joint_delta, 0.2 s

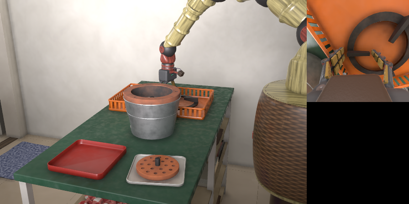R joints 22 55 22 61 1 42 -14, 705 -266 43, 0 1 -100, -14 -99 -1, 95. Torso joints 293. Base. Camera -41 1164 611, 47 -82 -33, -87 -50 -2

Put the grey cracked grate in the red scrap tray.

R500485500509500506500500 B500500500
